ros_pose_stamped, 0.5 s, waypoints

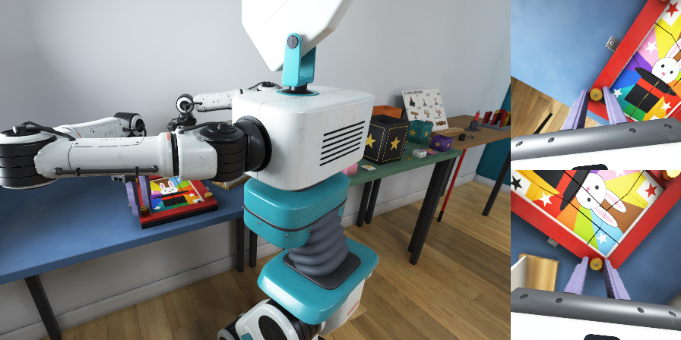R 548 25 864, 0 0 -100, 97 23 0, 33. L 397 283 864, 0 0 -100, 43 -90 0, 33. Base. Camera -342 532 1323, 65 -63 -42, -69 -72 3
right_pose: {position: {x: 0.5475, y: 0.0247, z: 0.8644}, orientation: {x: 0.618, y: 0.786, z: 0.001, w: 0.001}}
right_gripper: {position: 0.0332}
left_pose: {position: {x: 0.3966, y: 0.2830, z: 0.8636}, orientation: {x: 0.975, y: 0.223, z: 0.000, w: 0.000}}
left_gripper: {position: 0.0333}
base: {forward: 0.0000, left: 0.0000, turn_left: 0.000}

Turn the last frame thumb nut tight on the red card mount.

right_pose: {position: {x: 0.5475, y: 0.0257, z: 0.8646}, orientation: {x: 0.174, y: 0.985, z: 0.000, w: -0.001}}
right_gripper: {position: 0.0122}
left_pose: {position: {x: 0.3965, y: 0.2829, z: 0.8632}, orientation: {x: 0.707, y: 0.707, z: 0.000, w: 0.001}}
left_gripper: {position: 0.0122}
